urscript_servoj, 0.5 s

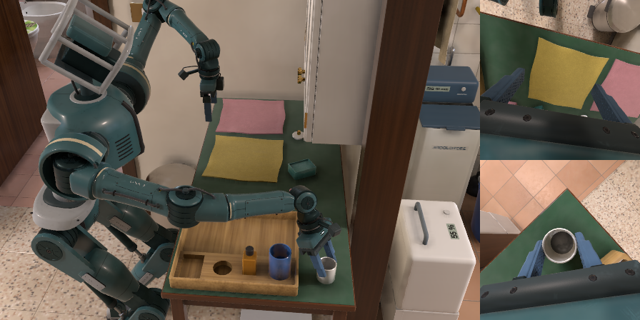R joints 84 17 -92 39 -112 69 -123, 710 -258 57, 36 -22 -90, -50 -86 1, 49. L joints -19 127 34 127 -56 77 -130, 331 253 229, 0 0 -100, 0 100 0, 110. Torso joints 278. Base. Camera 595 -1245 1116, -9 80 -59, 99 10 -2
servoj([1.4657, 0.3018, -1.5980, 0.6755, -1.9625, 1.2052, -2.1517]) # right
rq_move(142) # right
servoj([-0.3314, 2.2171, 0.5941, 2.2177, -0.9758, 1.3476, -2.2640]) # left
rq_move(0) # left
set_torso([0.278])
set_base([0.000, 0.000, 0.0000])

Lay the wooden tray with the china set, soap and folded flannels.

servoj([1.6329, 0.5103, -1.5814, 1.1289, -1.9393, 1.4826, -1.8901]) # right
rq_move(165) # right
set_base([0.000, 0.000, 0.0004])
